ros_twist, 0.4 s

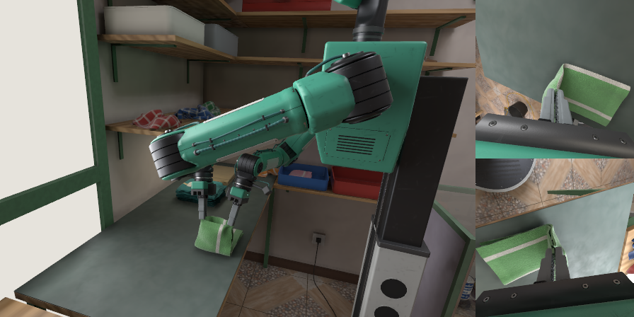R 388 69 920, 14 38 -91, -6 92 38, 4. L 496 76 922, -19 36 -91, 7 -92 -38, 4. Base. Camera 107 832 1387, 32 -90 -28, -94 -35 5

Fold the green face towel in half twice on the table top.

right_twist: {linear: {x: 0.008, y: -0.126, z: -0.029}, angular: {x: 0.47, y: 0.03, z: 0.02}}
right_gripper: {position: 0.004}
left_twist: {linear: {x: 0.009, y: -0.126, z: -0.026}, angular: {x: 0.47, y: 0.03, z: -0.01}}
left_gripper: {position: 0.004}
cmd_vel: {linear: {x: 0.000, y: 0.000}, angular: {z: 0.000}}
